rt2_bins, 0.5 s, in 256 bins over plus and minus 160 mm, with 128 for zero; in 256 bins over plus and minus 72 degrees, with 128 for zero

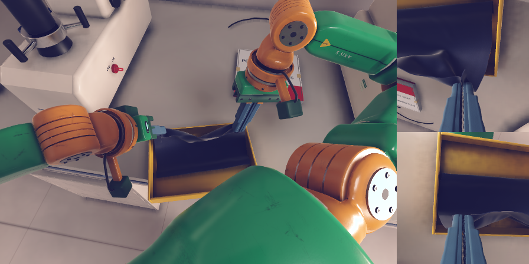R 243 -250 919, 2 14 -99, 48 87 13, 2. L 337 -98 918, 27 -49 -83, 51 80 -31, 2. Camera 107 -41 1296, 41 -29 -87, -58 -81 0

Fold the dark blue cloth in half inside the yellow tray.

0 102 144 90 129 151 130 238 101 140 92 148 123 126 255
